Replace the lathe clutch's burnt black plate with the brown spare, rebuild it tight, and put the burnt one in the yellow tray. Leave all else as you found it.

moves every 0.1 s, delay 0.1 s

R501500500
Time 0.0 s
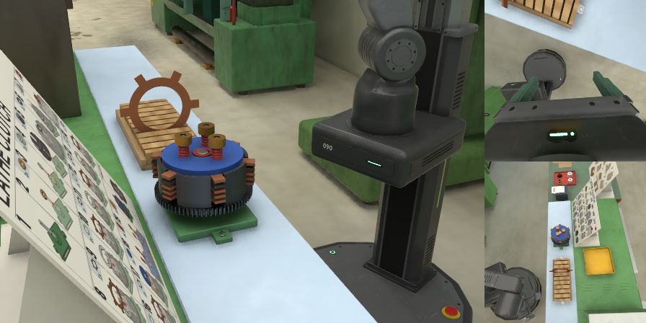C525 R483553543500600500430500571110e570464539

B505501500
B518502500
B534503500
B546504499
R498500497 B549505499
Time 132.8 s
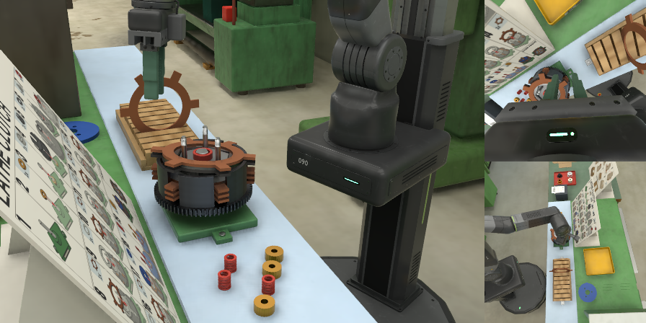C525 R469565442495600492509509599026e543469493

R533506446497500501500
R528509451
R521512460498499500500
R512515476498499500500
R505514490
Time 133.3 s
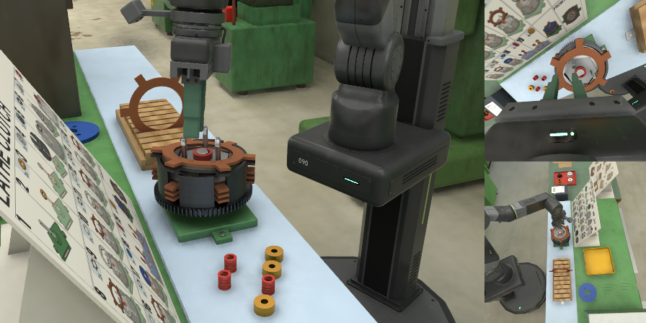C525 R486569415493599488509512599026e546472482

R501509499
hold
hold
hold
hold
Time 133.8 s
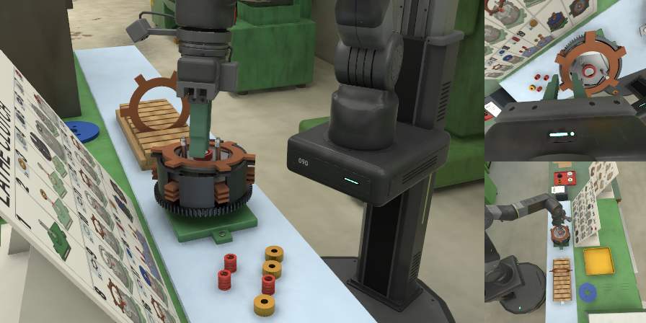C525 R488574410494599487508514599026e546473480

hold
hold
R500499502
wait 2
R500500501
R500501501
R501507500500499500500
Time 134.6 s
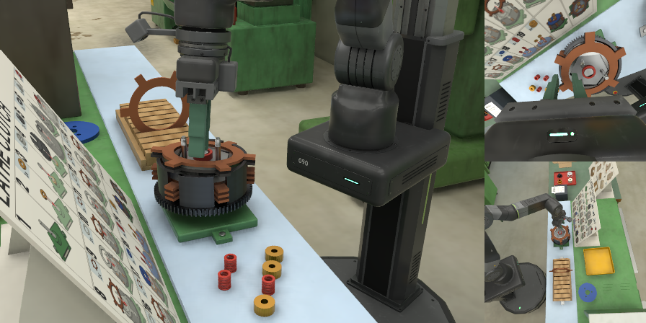C525 R488574410494599487508514599026e546473480

R501512499501497500500
R501510499
R500505500
hold
hold
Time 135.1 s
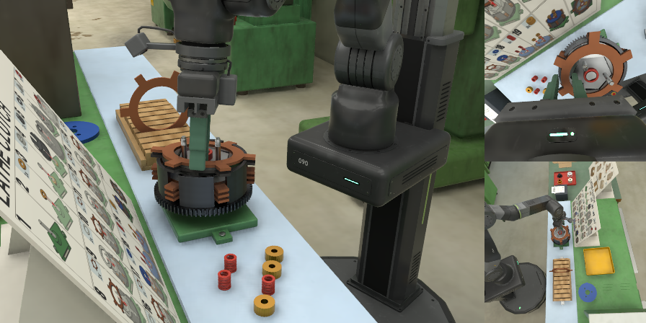C525 R488578410494599488506513599026e545475478

R501499501500500501475
hold
hold
hold
hold
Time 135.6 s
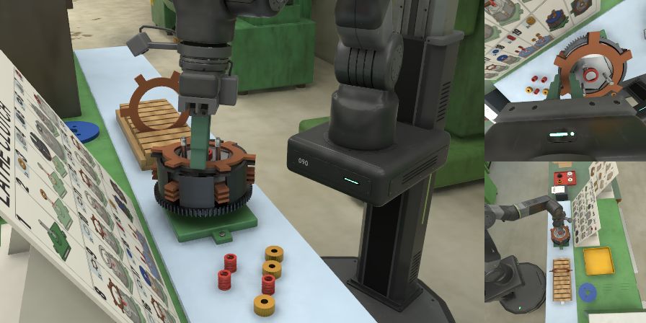C525 R488578410493599488505513599017e545474478

hold
R500498501
R499496500
R500492501500500499500
R500489501502500499500
R500484501507500497500
R500479501511500495500
R498476506509500496500
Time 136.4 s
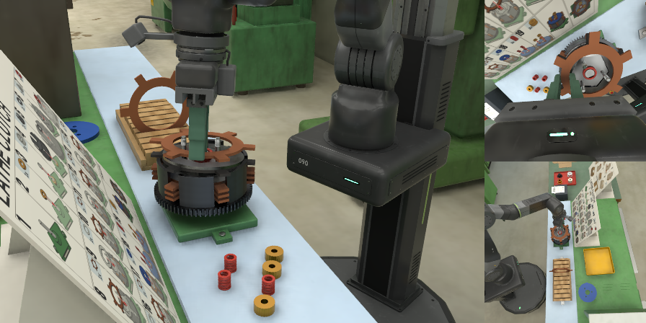C525 R487575410494599490506511599017e545475477

R494477514505500498500
R485482530
R475489544
R468492553
R465492556
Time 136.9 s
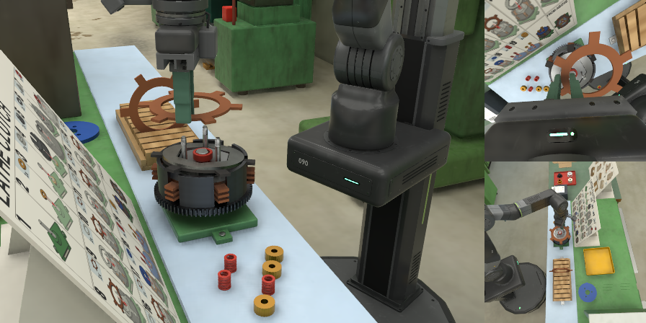C525 R481564421499600500506500600017e543473482

R463491556
R461492555
R458495553
R456497551
R453499549
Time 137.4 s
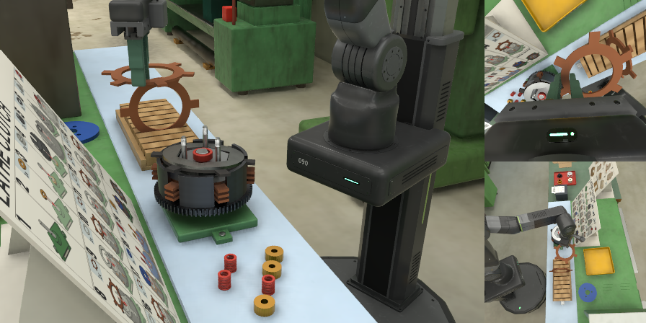C525 R463561447500600500506500600017e537471493

R452499546
R454499542
R458499536
R468500527
R476503519
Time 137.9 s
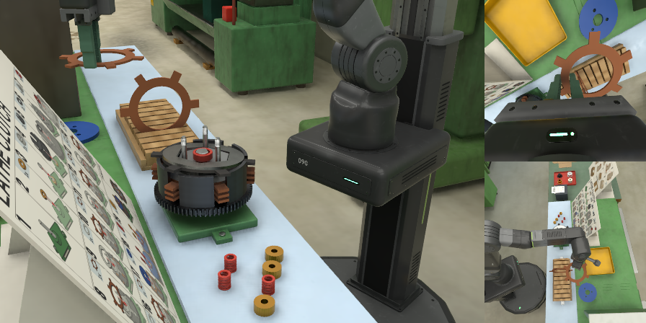C525 R436561473500600500506500600017e522476497

R480515515
R479529515
R475543516
R472551518
R473554517
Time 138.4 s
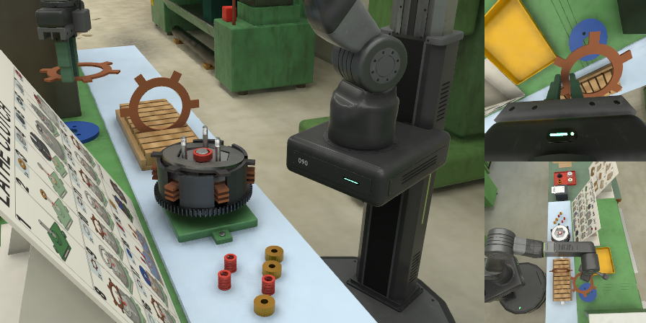C525 R423573483500600500506500600017e509484498

R477552515
R487544509
R495535504
R500524501
R501516500500500500510
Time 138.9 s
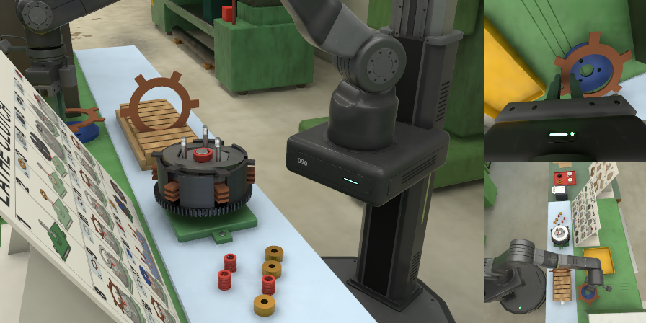C525 R413599489500600500506500600017e494496497

R502508500500500500508
hold
hold
hold
hold
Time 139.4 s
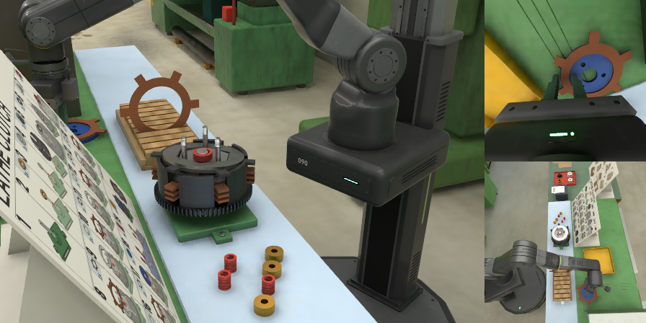C525 R413603489500600500506500600025e493498497

hold
hold
R502499499
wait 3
R501487500
R502474499
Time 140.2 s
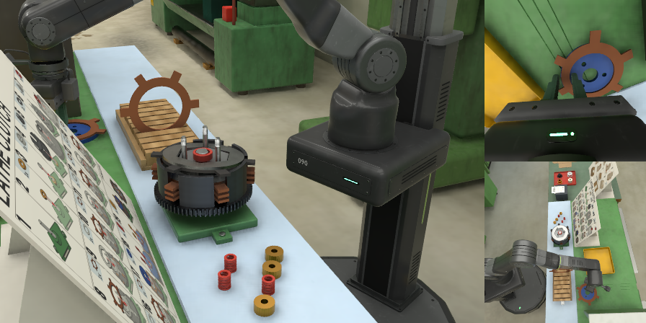C525 R413604489500600500506500600025e493498497

R508465496
R517462491500500500506
R528459484499500500500
R538458478498500501500
R542458474
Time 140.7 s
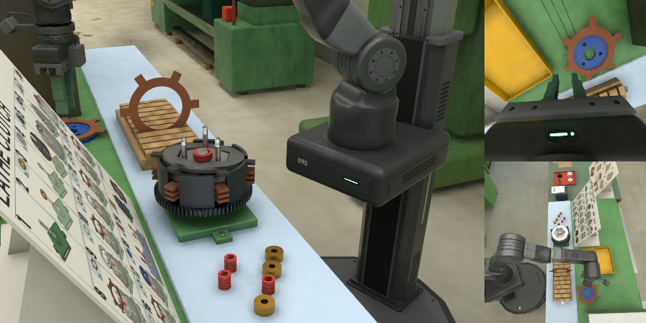C525 R419586485499600500506500600025e503488497

R542457473499501501500
R540459472498501500500
R540463471498500500500
R539477470498500500500
R538491467498500500500
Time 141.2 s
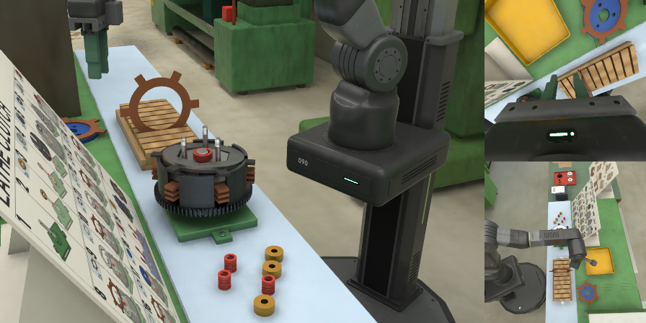C525 R443563468497600496507504600031e526474498

R540501462498501501500
R544504457498501501500
R545505453497500501500
R543505451497500501500
R541505449497501500500
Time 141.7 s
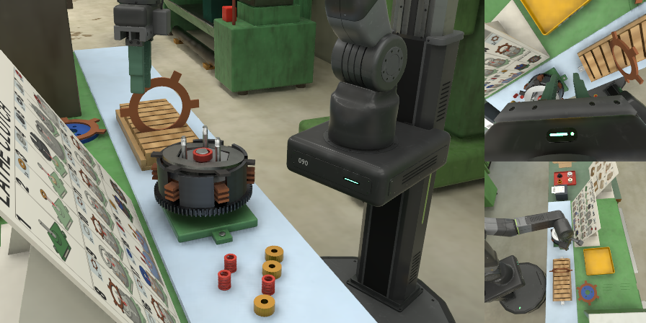C525 R465565446495600493508508599031e539470495

R539505448497501500500
R536505447497500501500
R533506448497500501500
R527511456
R520515467498500500500
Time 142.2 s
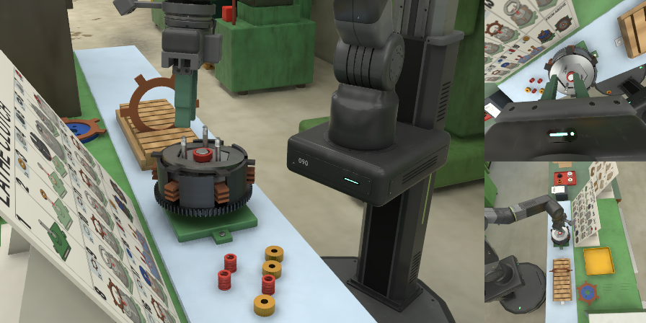C525 R484568418494599489509512599031e546471486

R510517481
R504516493
R501510499
hold
hold
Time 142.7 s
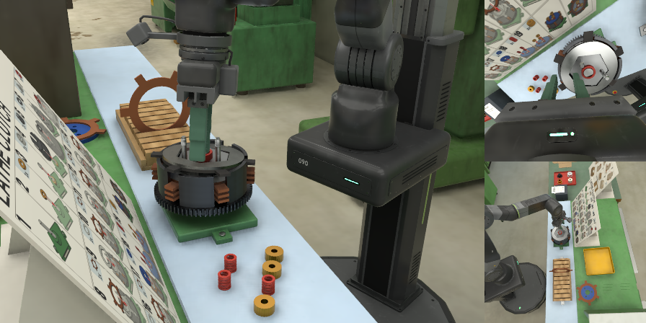C525 R488575411494599488509513599031e546473480

hold
hold
hold
R500500502
hold
R500499502
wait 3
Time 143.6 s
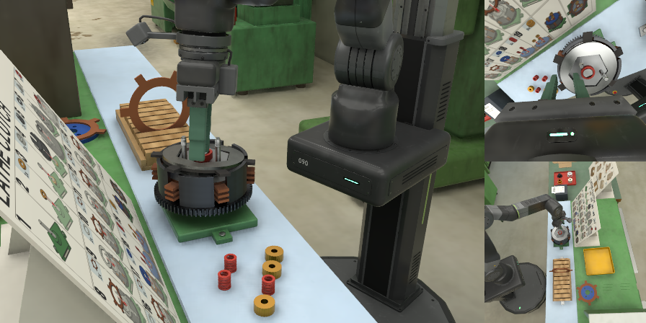C525 R488575411494599487508513599031e546473480

R500506501500499501500
R501512501499497501500
R501511500
hold
hold
R501499501500500500469
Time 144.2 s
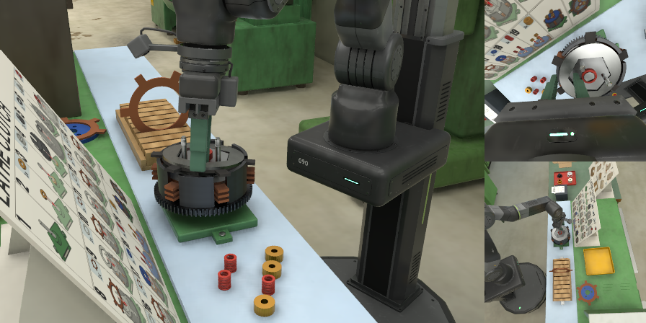C525 R488579411493599486506514599031e545474478

R500500501
hold
hold
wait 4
R501497501
R501495501
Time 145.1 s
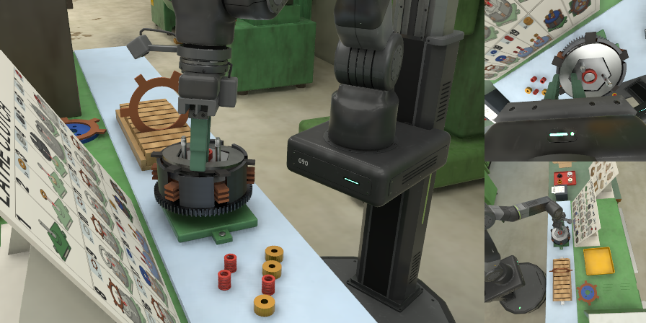C525 R488579411493599486506514599022e545474478

R500492501
R500489501502500499500
R500484501507500497500
R500478501511500495500
R498475503510500496500
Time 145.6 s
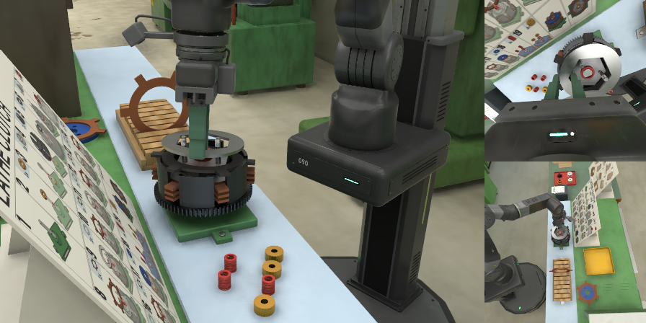C525 R488574411496600493506508600022e545474478

R495475509506500497500
R487481525
R478488541
R471492552
R466492556
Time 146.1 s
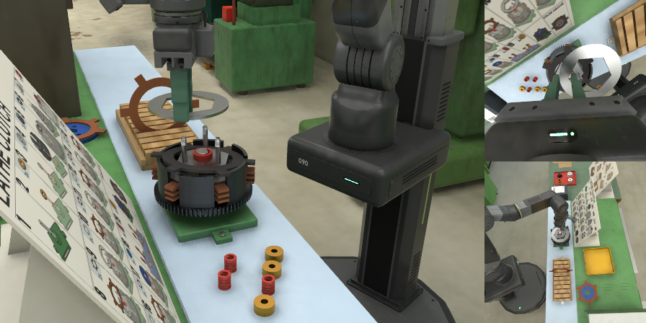C525 R480565423500600500506500600022e543473482

R464492555
R463492553
R464494548
R464496544
R461497543
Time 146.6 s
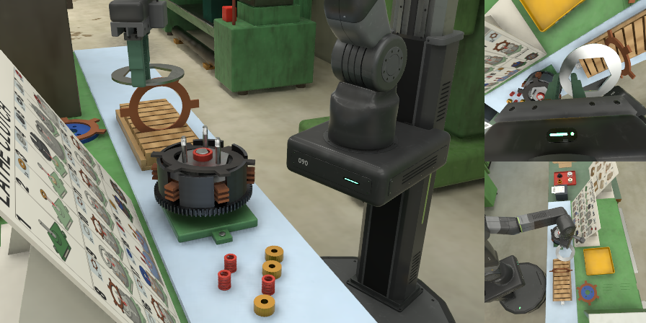C525 R463561448500600499506500600022e538471493

R455499546
R451499546
R450502544
R452514539
R456528535
